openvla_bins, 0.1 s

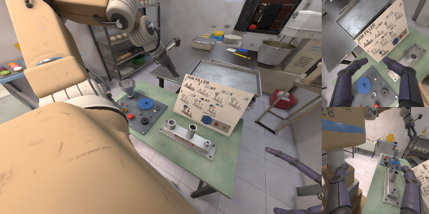R 310 191 288, -91 -18 37, 36 -78 51, 126, tips 0 -74 146, 0 74 147. L 70 -175 524, 56 26 79, 29 83 -47, 36, tips 0 26 146, 0 -26 147. Base. Head 54 47. Camera 1438, 0 -69 -73

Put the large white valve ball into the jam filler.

128 128 128 128 128 128 255 128 128 128 128 128 128 117 122 152 120 118 108 73 128 128 128 128 128 128 128 128 128 128 128
